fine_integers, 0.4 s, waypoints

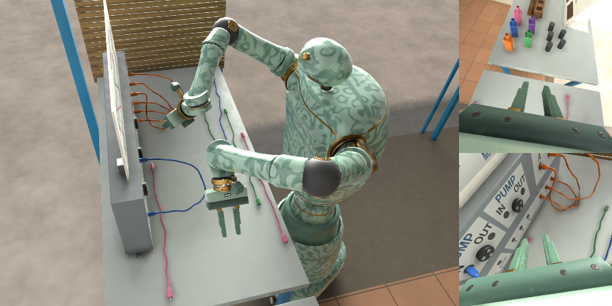R 569 -157 234, 40 -50 -77, -78 -63 0, 29. L 471 326 232, 1 64 -76, 100 -2 -1, 29. Base. Camera 657 906 1157, -20 -67 -71, -97 25 3
56877,-15659,23426,24375,-11636,8870,2854,47119,32599,23190,-18369,-17940,-6623,2855,0,0,0

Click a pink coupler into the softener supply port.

56975,-18790,21302,24063,-12197,8938,3354,50615,33155,21710,-18546,-17808,-6681,2855,-9,19,-1
